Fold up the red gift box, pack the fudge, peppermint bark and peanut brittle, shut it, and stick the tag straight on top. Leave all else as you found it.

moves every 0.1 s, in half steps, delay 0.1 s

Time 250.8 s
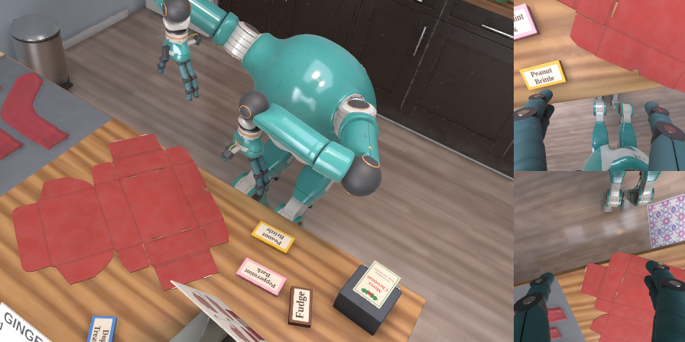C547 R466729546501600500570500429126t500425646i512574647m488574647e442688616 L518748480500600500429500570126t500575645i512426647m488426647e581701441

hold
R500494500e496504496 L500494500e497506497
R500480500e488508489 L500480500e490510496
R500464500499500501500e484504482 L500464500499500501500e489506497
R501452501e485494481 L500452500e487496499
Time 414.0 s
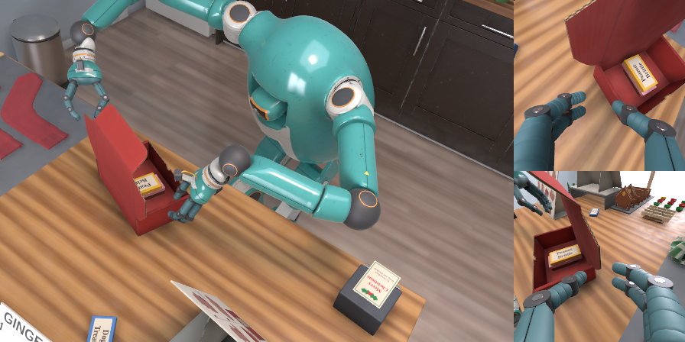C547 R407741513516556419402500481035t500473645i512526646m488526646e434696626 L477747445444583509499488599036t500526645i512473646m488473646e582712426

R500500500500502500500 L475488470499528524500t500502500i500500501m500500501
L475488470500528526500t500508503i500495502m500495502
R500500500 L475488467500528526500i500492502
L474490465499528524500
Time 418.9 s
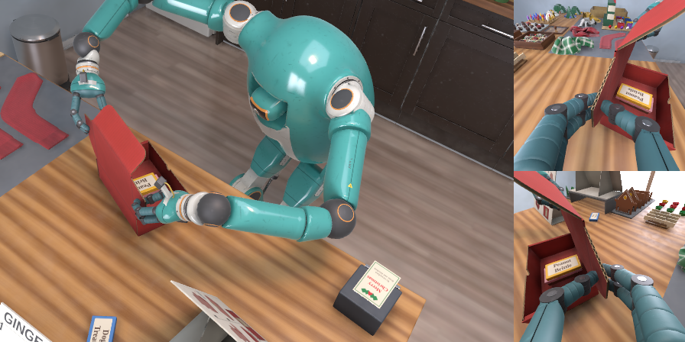C547 R412742502515555418402500482000t500491645i512505645m488509646e432698620 L458740438427555541550500587000t500509644i512495645m488492647e572726429

R518502509504524501500 L513500513498476496500t500487493m500513494
R521504512506526499500e513452513 L513502516498474496500e522490495
R519506508506526499500 L510504516498476496500e526476493
R519506505503522500500 L509504517500478497500
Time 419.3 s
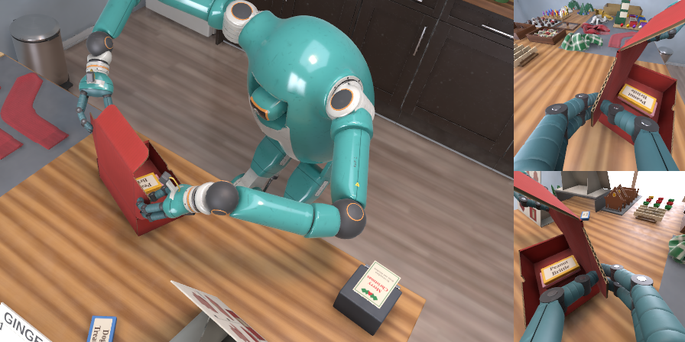C547 R415742504502557418400500497000t500491644i512504645m488509647e434691623 L460740440423557529536500593000t500509644i512495645m488491647e577724428

R523508503501518498500 L510504520501482498500
R524508501501518498500 L510504523503484500500t500488494m500516493
R528508499501518498500i500492497m500485493 L507506526503482500500
R533508493501522498500 L504506534501478498500
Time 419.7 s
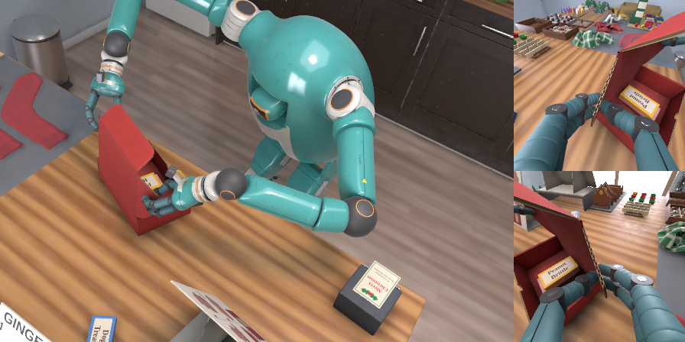C547 R419742505490558419401499512000t500492644i512505645m488509647e435683623 L463741443420558518522501598000t500508644i512495645m488490647e582720427

R536508487498526499500 L501506541501474498500
R534508479497528500500i500490496m500489495 L494508543502474501500t500488495i500509496m500513495
R535508474497528500500 L488508544502474501500i500511495m500511495
R532510472500522500500i500489496m500492496 L485510542502478501500t500487494i500513495m500509496
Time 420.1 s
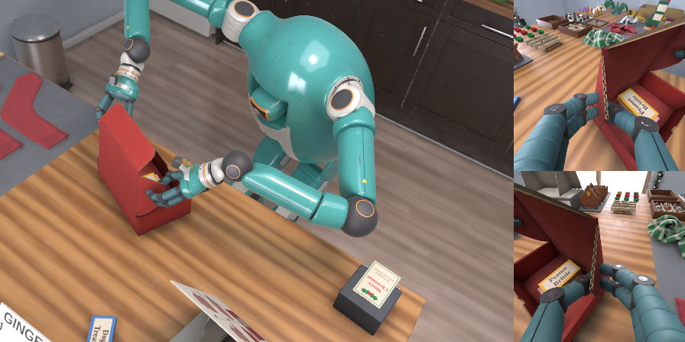C547 R426743504475557422405500530000t500491644i512507646m488506645e434688622 L464741450418557503503501600000t500509644i512493645m488494646e582721427

R529512472500514500500 L484512536502484501500i500512496m500507497
R530518481498506499500m500493497e489530469 L491518534502494501500
R534526489497498500500t500513493i500482494m500491496e490542487 L501526534502502501500t500486493m500510495
R534532496497494500500e494548495 L508532532502506501500e506522505
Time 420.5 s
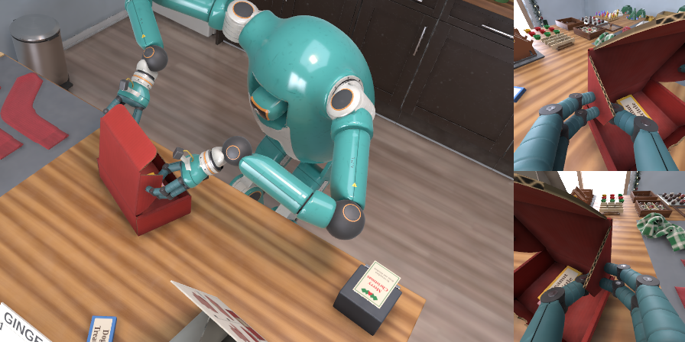C547 R430744501463555425410500544002t500492644i512515648m488507645e431692615 L463742455417555490488501599002t500508645i512486647m488493646e576726429

R533538500498494499500e496552502 L512538530502506501500e515522504
R529540502496492499500e499550507 L513540523502506504500
R525550507496492499500e502554514 L515550520502508504500
R518550509497490500500e504552524 L516548512502510504500
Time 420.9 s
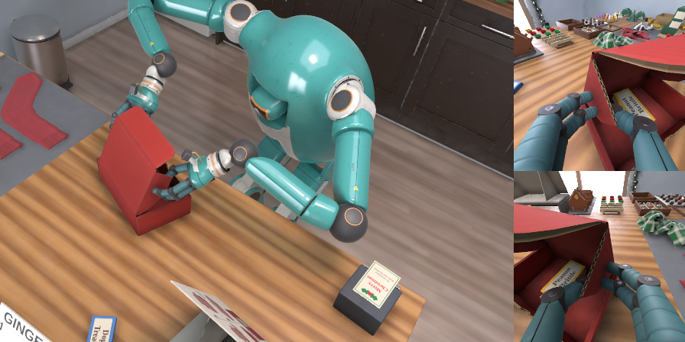C547 R435749504461552424411499545003t500493644i512517649m488508646e431702617 L467748459415552489488501599003t500507644i512483648m488491647e580731429

R510544510498488499500e508540529 L513542503502512501500
R505532507500488497500e508524522 L507530501503510500500
Ri500481493m500488495 Lt500487493i500516494
L497508500
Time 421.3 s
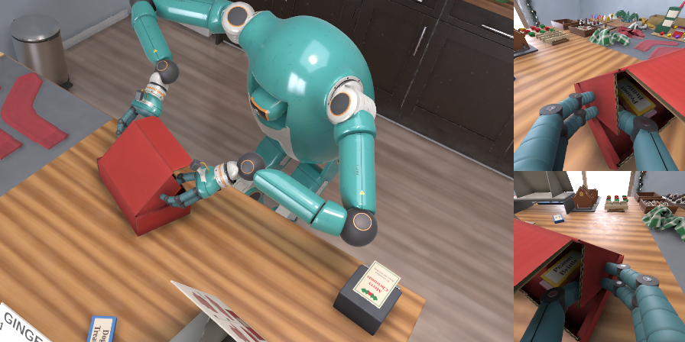C547 R437756507465549421409500541002t500492644i512514648m488508646e432710622 L471755460413550493492501600002t500508645i512486647m488492646e587735430

hold
Rt500511495i500486495m500491496
Rt500504498i500495498m500496498
Rt500499500i500501500m500501500
R501510496t500498500i500502500m500502500
Rt500497500i500503500m500503500
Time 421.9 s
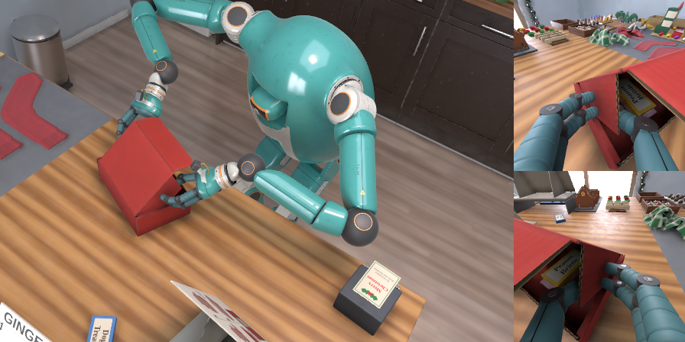C547 R437756507466549420408500540003t500491644i512515648m488509646e432710623 L471755460413549493492500600002t500508645i512486647m488492646e588735431

Rt500496500i500503500m500504500
Rt500488501i500509499m500513500
Rt500480501i500517498m500524500
Rt500475501i500524497m500527500
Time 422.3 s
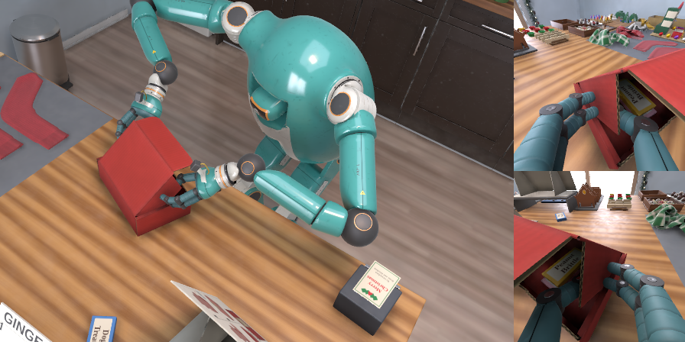C547 R438757507467550420408500539014t500486645i512520648m488514646e432710622 L471755460413549493493500600002t500509645i512487647m488492646e588734431

Ri500515499m500518500
Ri500506500m500508500 Lt500486492i500514495
hold
R500500503
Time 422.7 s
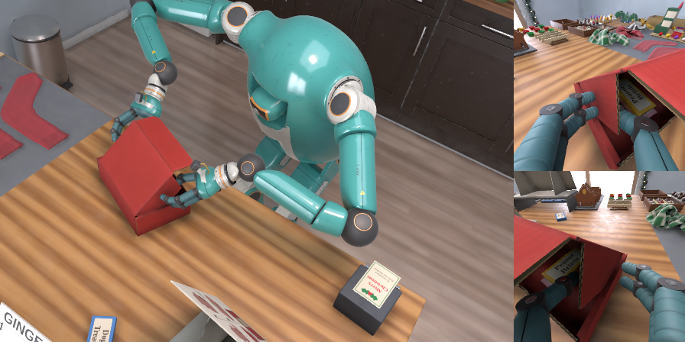C547 R438757507467550420408500539059t500462646i512540646m488538646e432710622 L471755460413549494493500600002t500508645i512487647m488492646e588734431

R518500519e506510515
R536498536e512520530
R531498532e510514526
R515498520502500501500e505504519
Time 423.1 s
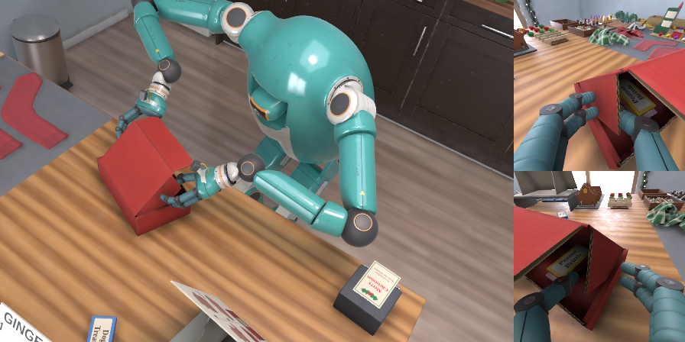C547 R441757511467551420408501539060t500461646i512538647m488538646e433712626 L471755460413549494493500600002t500509644i512487647m488493646e588734430

R504498511e504500511
R503498510501498498500e506496512
R504500511501498498500e504496514
R504498511503498500500e503496515
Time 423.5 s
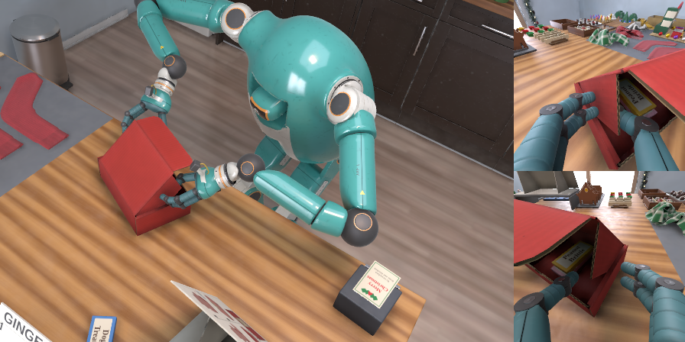C547 R443757514467551421408500538060t500461646i512538647m488538646e435712629 L471755460413549494493500600002t500509644i512487647m488493646e588734430

R507498508502498501500e504510514
R517498498502494501500e511556509
R519500495502494501500e523608513
R501498511501498498500e545630527
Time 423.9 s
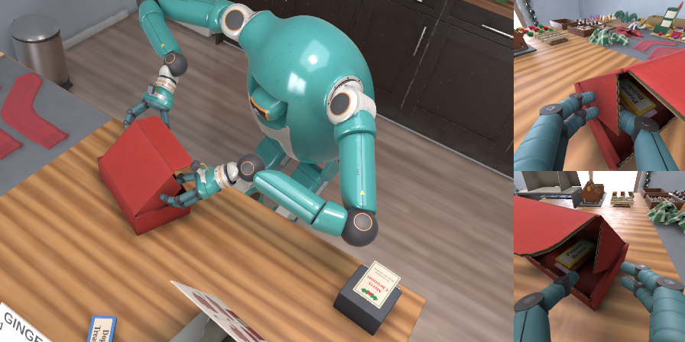C547 R446756515469552420407499536060t500461646i512538647m488538646e436717631 L471755460413550494493500600002t500509644i512487647m488493646e588734430

R476496537507498498500e543562549
R461490553514490496500e522452566
R458484553517484495500e507376562
R456484552518482494500
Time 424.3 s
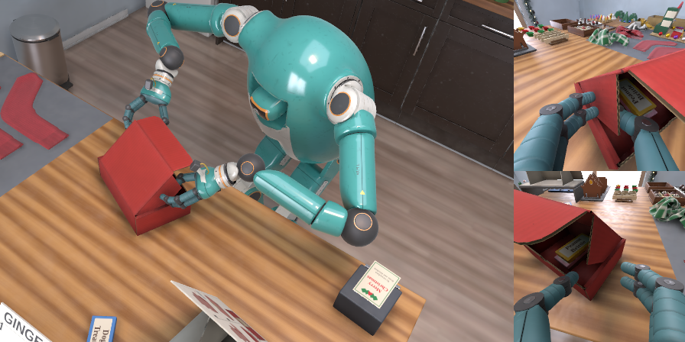C547 R442755522473557422405500532060t500461646i512538647m488538646e443727641 L470755460413550494493500600002t500509644i512487647m488493646e588734430

R466470537521480496500
R480446515521476499500
R493434499522474502500 Lt500485492i500513496
R497432495522472502500
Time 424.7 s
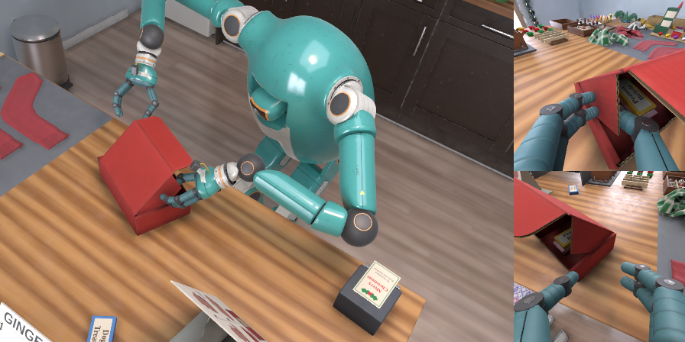C547 R435748530486568428401498517060t500461646i512538647m488538646e445700646 L470755460413550494493500600002t500509644i512487647m488493646e588734430

R497432495522470502500
R498432496522470502500
R501434488523470503500
R506438477523470503500
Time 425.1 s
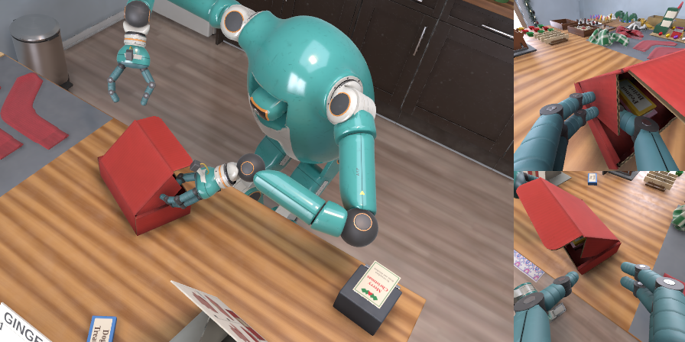C547 R435733529500578438400496495060t500461646i512538647m488538646e440700639 L470755460413549494493500600002t500509644i512487647m488493646e588735430

R514454463523470503500
R521472450522472502500
R527488443523472503500e473496382
R530502439522470505500e484486388
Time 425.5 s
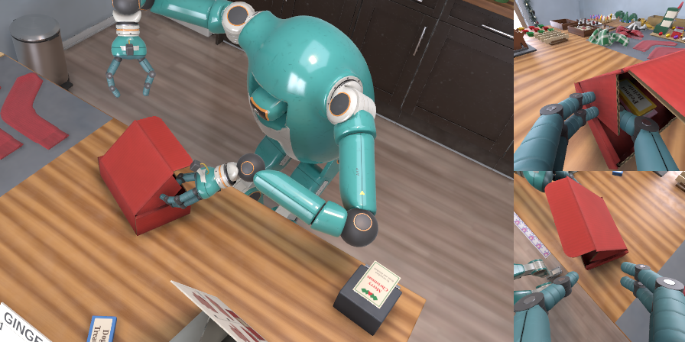C547 R438723522511588453404497472060t500461646i512538647m488538646e431703617 L470755460413549494493500600002t500509644i512487647m488493646e588735430

R530508439520470503500e492486397
R530512439522472502500
R531512438520474503500
R535514436516478502500
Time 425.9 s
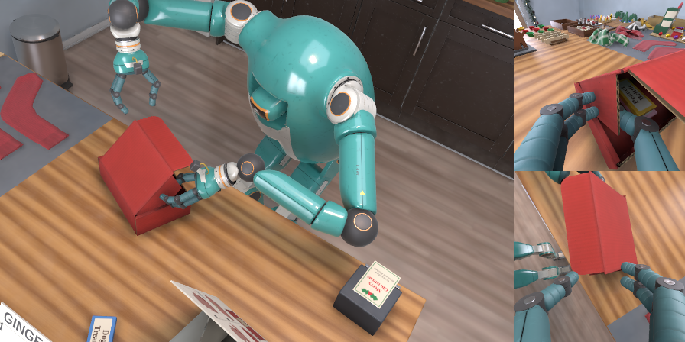C547 R446725509518594472413502451060t500461646i512538647m488538646e428701593 L470755460413549494493500600002t500509644i512487647m488493646e588734431

R542518431509486502500
R548522426504494501500
R539528441
R518534474
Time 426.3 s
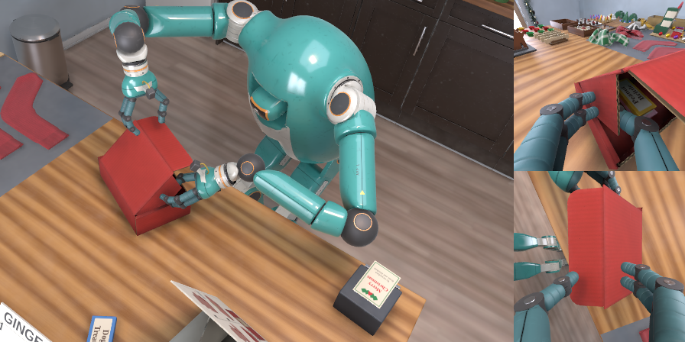C547 R455729494519597483420505441060t500461646i512538647m488538646e432701573 L470755460413549494493500600002t500509644i512487647m488493646e588734430

R501540496
R498542503
R497530500
hold
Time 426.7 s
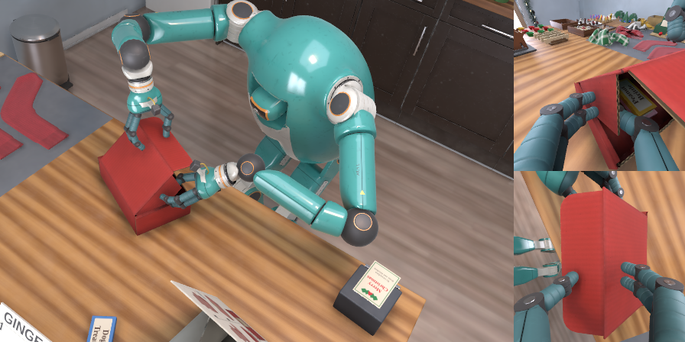C547 R457736491519597482419505441060t500461646i512538647m488538646e433705571 L470755460413550494493500600002t500509644i512487647m488493646e588734430

R500504500
hold
Li500512497
Lt500487493i500509497m500509496
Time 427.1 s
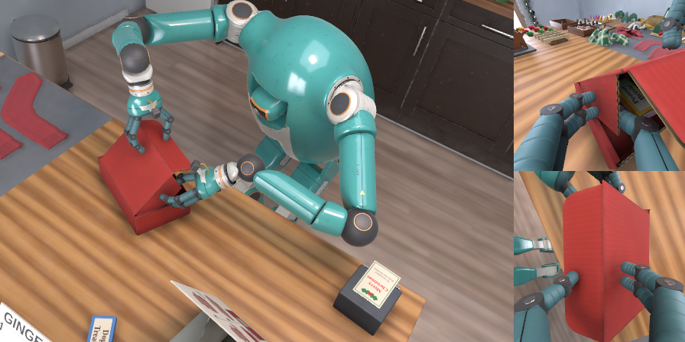C547 R457738491519597482419505441060t500461646i512538647m488538646e433706571 L471755460413549494493500600002t500509644i512487648m488493646e588734431

Rt500499500 Lt500495498i500504499m500503499
Lt500501500i500499500m500499500
Lt500502500i500498500m500498500
Lt500503500i500497500m500497500
Lt500504500i500496500m500496500
Lt500512500i500489499m500487500
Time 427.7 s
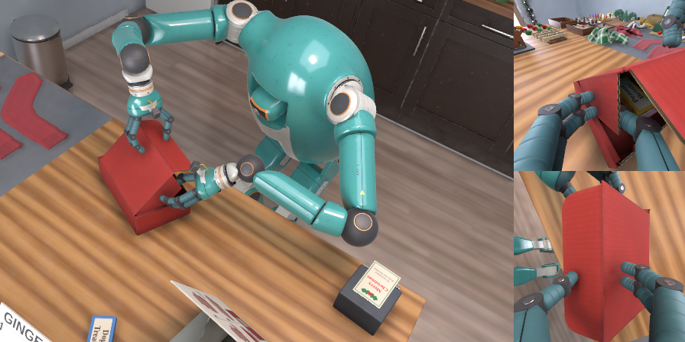C547 R457738491519597482419505441061t500460646i512538647m488538646e433706571 L471756460414550495494500600007t500511645i512484648m488490646e588734430

Lt500514500i500488499m500485500
Li500492499
Rt500501500 Lt500507501
hold
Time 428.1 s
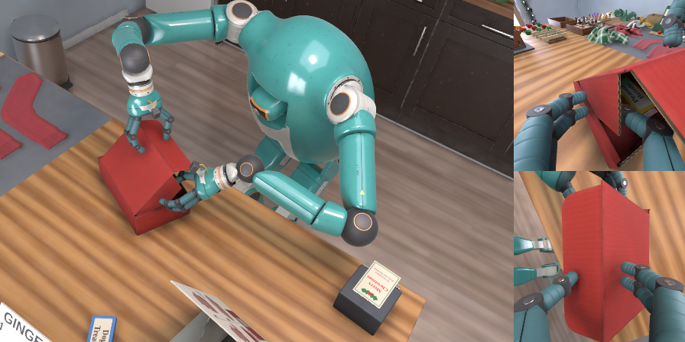C547 R457738491519597482419505441061t500460646i512538647m488538646e433706571 L470756460414550495494500600033t500525645i512474647m488476646e588734430

Lm500498500
L503500500
L524500511
L548498523
R500500500 L560494517500504497500
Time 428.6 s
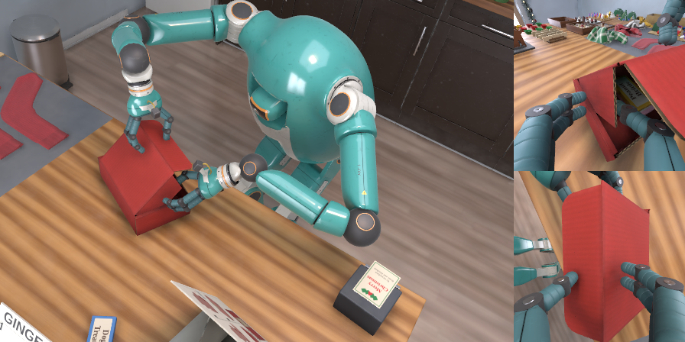C547 R457738491519597482419505441061t500460646i512538647m488538646e433706571 L474756461414550495494500600036t500527646i512474646m488474646e589734430

L560492504499506494500
L552490480500510487500
L542488457499516482500
Rt500502499 L536482442499518482500
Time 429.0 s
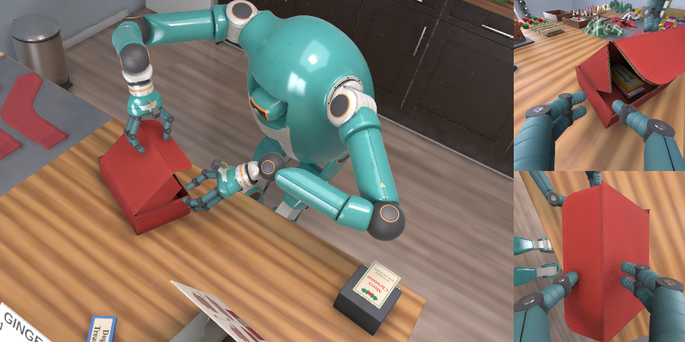C547 R457738491519597482419505441060t500460646i512538647m488538646e433706571 L486754460417556500500500600036t500527646i512474646m488474646e601725429

L530482439502516481500
L494482437509504482500
Rt500501500 L448484434518490484500
L425490433522482485500
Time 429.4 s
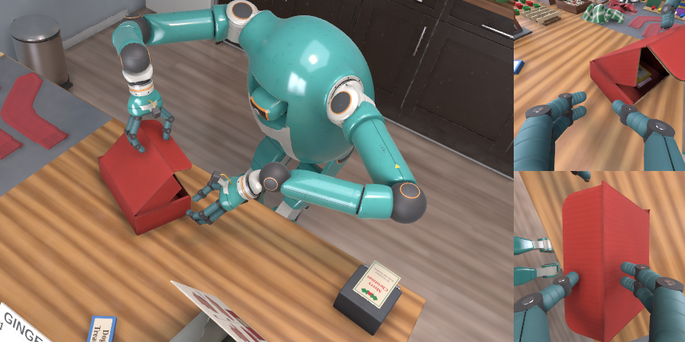C547 R457738491519597482419505441059t500462645i512538647m488538646e433706571 L488750447425566507506496600036t500527646i512474646m488474646e606706428

L422490434524480483500e413524488
L420490440524480486500e407518493
L414490448524480486500
Rt500501501 L410500472522480485500
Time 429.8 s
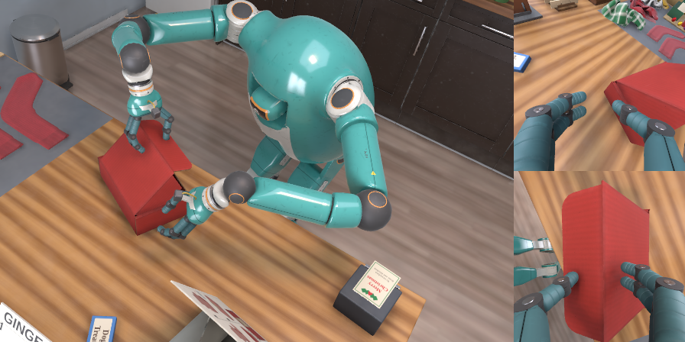C547 R457738491519597482419505441060t500461645i512538647m488538646e433706571 L471748433432573510490477597036t500527646i512474646m488474646e588712426

L404506499522480485500
L406514525522480485500
L416520546522480485500
L425522560522480485500
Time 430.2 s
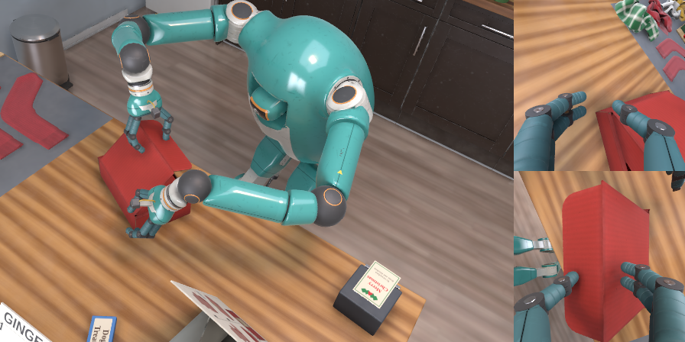C547 R457738491519597482419505441060t500461646i512538647m488538646e433706571 L451750435439578514473463589036t500527646i512474646m488474646e563715429

L430522570521480486500
Rt500500499 L438522576516484490500
L446522582512488491500
L450522583
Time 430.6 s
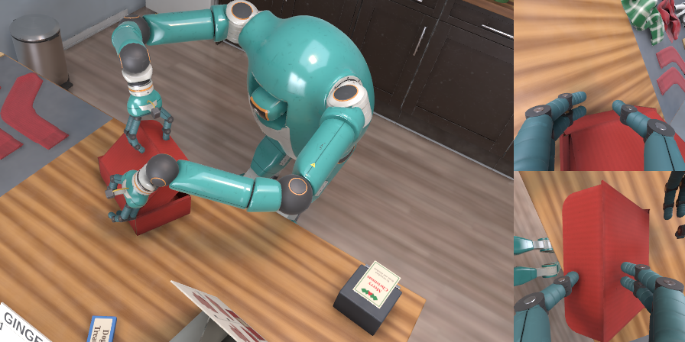C547 R457738491519597482419505441060t500461646i512538647m488538646e433706571 L437755450445581518458454578036t500527646i512474646m488474646e545717437

L454522581
L462536564
Rt500500501 L473548540
L482556526
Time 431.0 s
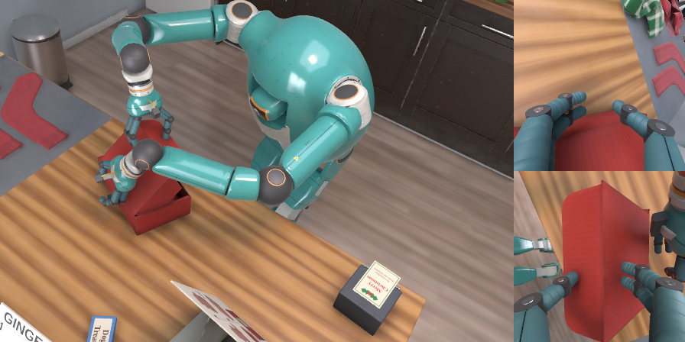C547 R457738491519597482419505441060t500461645i512538647m488538646e433706571 L427762466446582519457454577036t500527646i512474646m488474646e534719444

L483554525502500501500
L488536516
hold
hold
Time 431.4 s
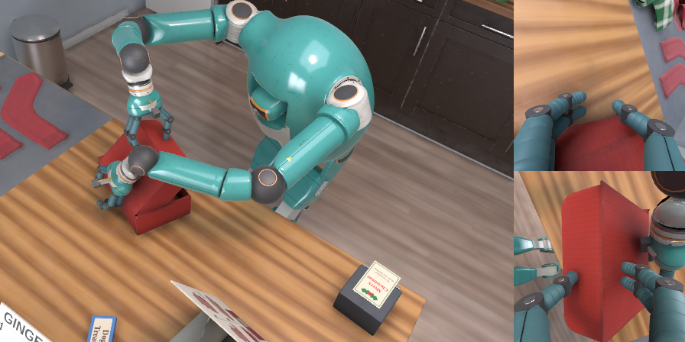C547 R457738491519597482419505441061t500460646i512538647m488538646e433706571 L424770469446582519457453577037t500527646i512474646m488474646e530724449

Lm500501501
R500502500499500502500t500504500i500497500m500497500
R500506497495504506500t500505499i500495500m500495500
R498514496491508511500i500495500
R497518498489508514500t500505500i500495500m500495500
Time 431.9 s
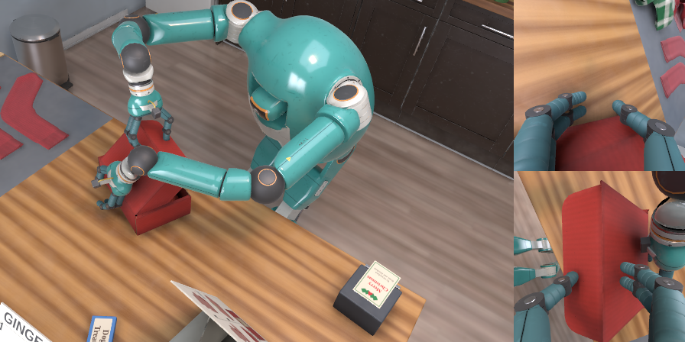C547 R457739491517597481419503442058t500461646i512536647m488536646e433706572 L424771469446582519457453577036t500527646i512474646m488474647e530724449

R495518496490510515500t500505500i500495500m500495500
R498520496488510519500t500501500i500499500m500499500
R498526496486508522500t500504499i500497499m500498499 Lm500501499
R498528496484508523500t500505499m500498499e496506515
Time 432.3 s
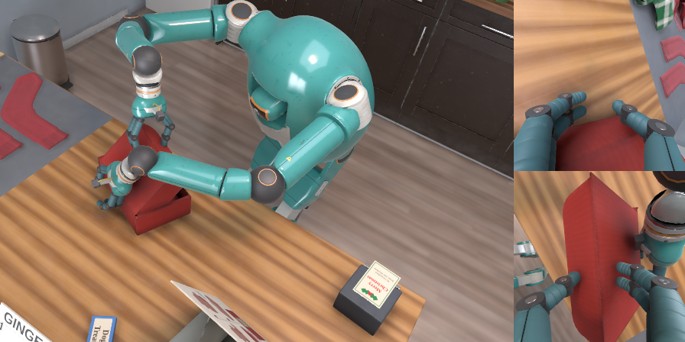C547 R456742490505596473415489448050t500464645i512531647m488531647e432708575 L424770469446582519457453577036t500527646i512474646m488474647e530724449

R499526494484508523500e497504510
R499520494486506522500m500499500
R498518496488506519500
R498516496488506516500
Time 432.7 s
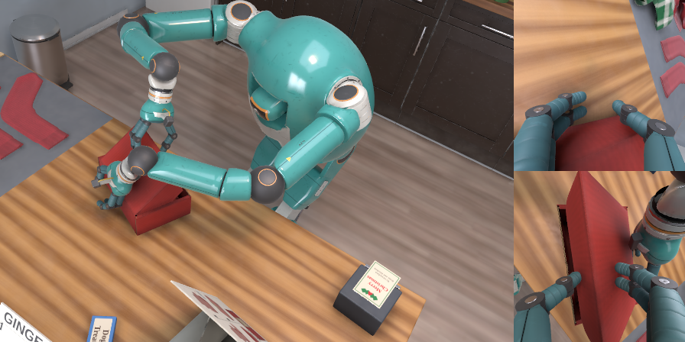C547 R456747490488592463416470454046t500466644i512530646m488530646e431709577 L424770469446582519457453577036t500527646i512474646m488475646e530724449

R498516496486506517500m500499500 Lm500499500
R503522500487506520500
R508530503487508523500
R509536505487508523500
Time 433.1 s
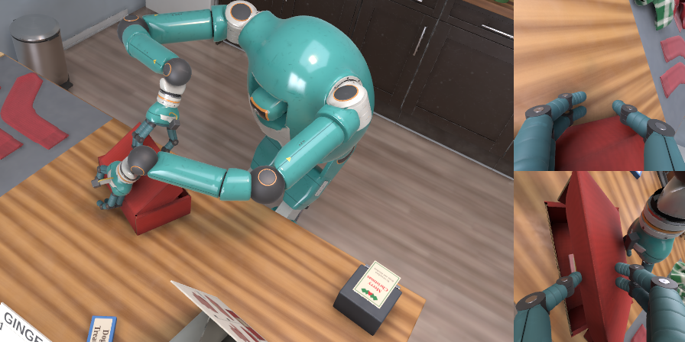C547 R456749489474586455420455461046t500467644i512530646m488530646e431711578 L424770469446582519457453577036t500527646i512474646m488474646e530724449

R509536505485508522500
R510534503485508519500
R508532503488506516500t500504500i500497500m500495500
R506522502498502503500
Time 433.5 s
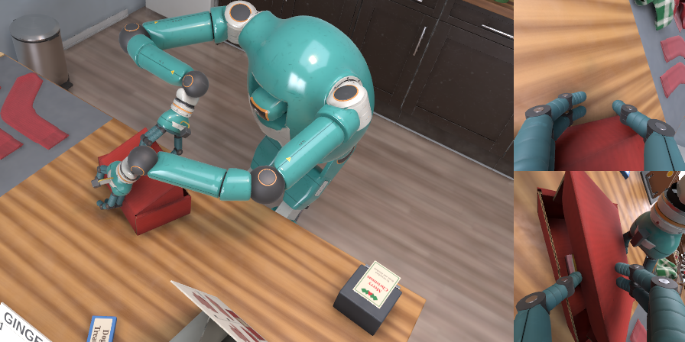C547 R459756490459575449426440471046t500467645i512530646m488531646e432717576 L424770469446582519457453577037t500527646i512474646m488474646e530724449

R505512504509498489500 Lm500501501
R505506504512494481500e496488512
R503506505513494480500
R505506507515494478500 Lm500501500
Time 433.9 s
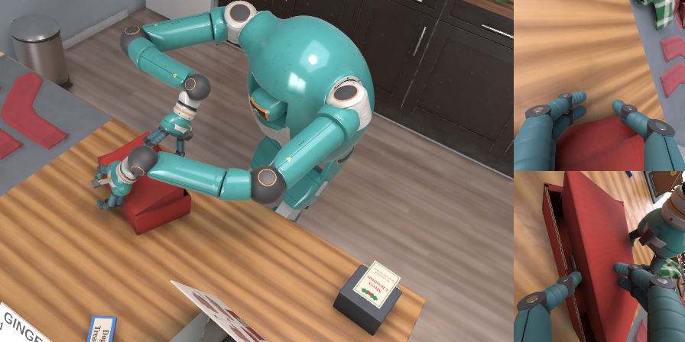C547 R460758491462578450424443468046t500467645i512528646m488533646e432718577 L424770469446582519457453577037t500527646i512474646m488474647e530724449

R507506508516494477500m500490499
R507506508516492477500
R507506508516492477500m500491499
R507506508515492478500 L502502501
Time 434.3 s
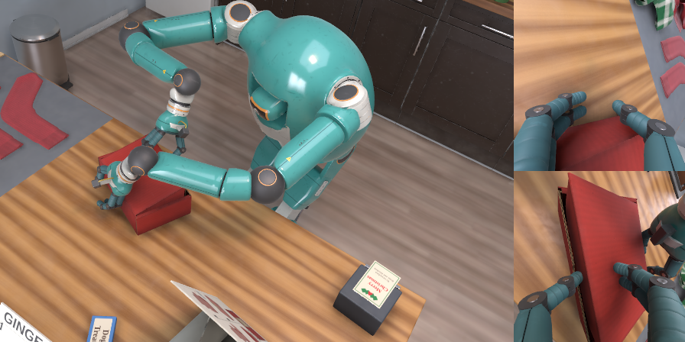C547 R461758493477587456419458460046t500468645i512527646m488536647e431716579 L424771469446582519457453577036t500527646i512474646m488474647e530724449

R507504508515494478500
R508504506516494480500 Lm500500499
R506504505515494481500t500504500i500497500m500490499
R505502504508496486500t500505500i500496500m500490499 Lm500500499
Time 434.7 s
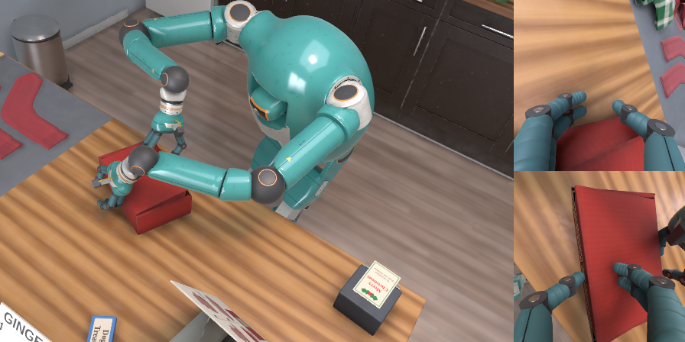C547 R463759494492593465416474452042t500471645i512527646m488533647e431716579 L425771469446582519457453577036t500527646i512474646m488474647e530724449

Rt500506499i500496499m500490498
Rt500497501i500504501m500499500
hold
hold
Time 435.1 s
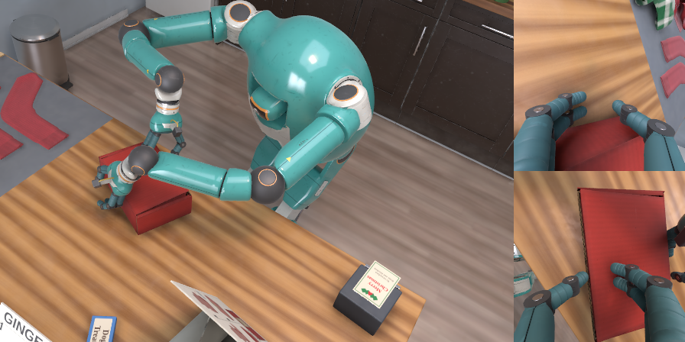C547 R464759495497595468415481450033t500475644i512524645m488527646e431716579 L425771470446582519457453577036t500527646i512474646m488475646e530724449

Rm500502501
R500500500500500500500 L500500500500500500500m500499501
hold
Lm500499501
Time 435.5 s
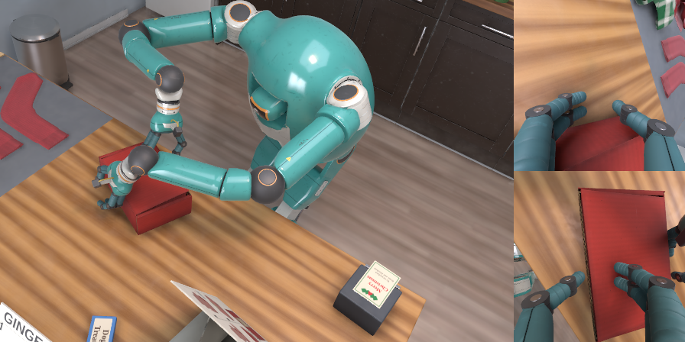C547 R464759495497595468415480450041t500471645i512529647m488529646e431716579 L425771469446582519457454577036t500527646i512474646m488474646e530724449

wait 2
R500502500501500498500
R500504500
R500504500501500498500
hold
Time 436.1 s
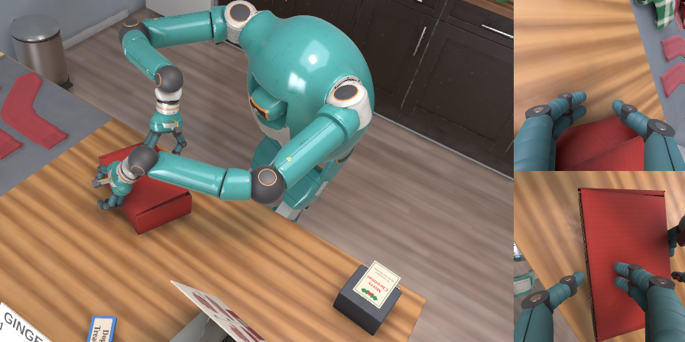C547 R464759495498595468415481450041t500471645i512529647m488529647e431716579 L425771469446582519457454577037t500527646i512474646m488474647e530724449

Lm500500499
hold
R502504501502498497500t500496500i500504500m500504501
R503508505508494486500m500505501
R507512511516490477500
R505516509514492478500m500503500
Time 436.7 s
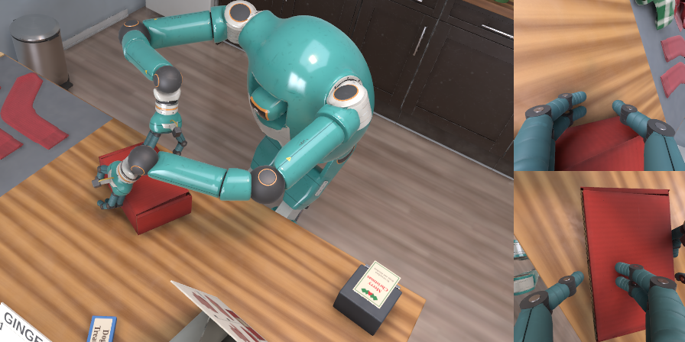C547 R464759495502595470416486448046t500468645i512531647m488532647e431716579 L425771469446582519457454577036t500527646i512474646m488474646e530724449

R502518504510496485500
R502514501507498491500 Lm500500501
Rm500498500
Rm500496500
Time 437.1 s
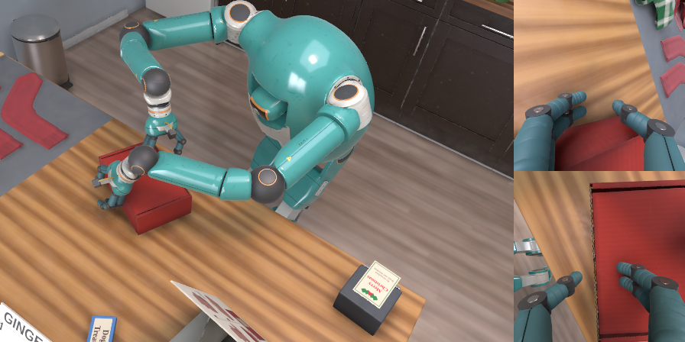C547 R465760496513596477417498444050t500467645i512532647m488536646e431717579 L425771470446582519457454577036t500527646i512474646m488474646e530724449

hold
R503506502m500495501 L501494498
R502474504m500494501 L506458489
R497438508m500494501 L513418480
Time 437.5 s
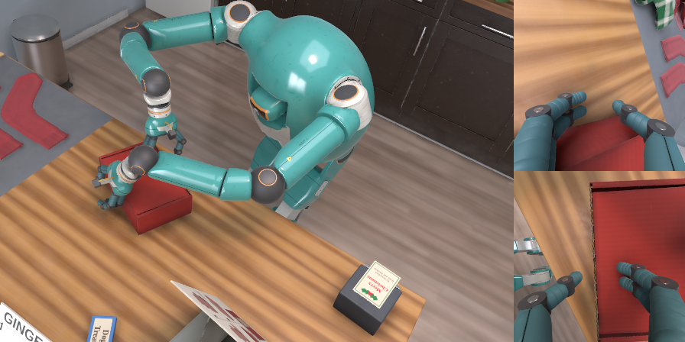C547 R465760497514597479417499444049t500467645i512532647m488535646e432717579 L425770469446582519457454577036t500527646i512474646m488474647e530724449

R477430523m500498500 L529402469
R457452542m500501500 L547416463
R440478557 L566438455
R439496559 L574458454
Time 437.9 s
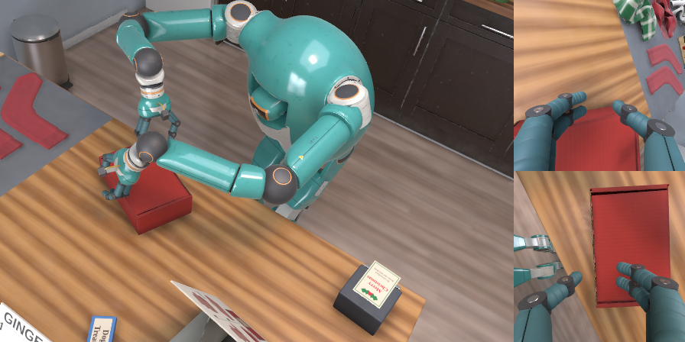C547 R458748503515597478417500444048t500467645i512532647m488531647e430711583 L433751462445582519457453577036t500527646i512474646m488474647e536715442

R462502536 L549482470
R486500512 L517494488
hold
R500502500
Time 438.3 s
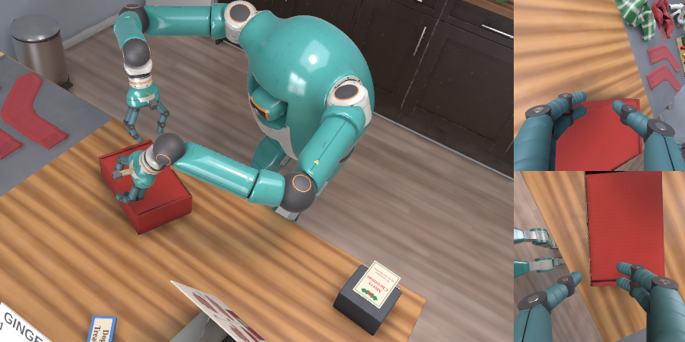C547 R451748509515597479417501444048t500467645i512532647m488532647e429711593 L441747457445582519457453577036t500527646i512474646m488474647e546713435

hold
hold
hold
R501500498
hold
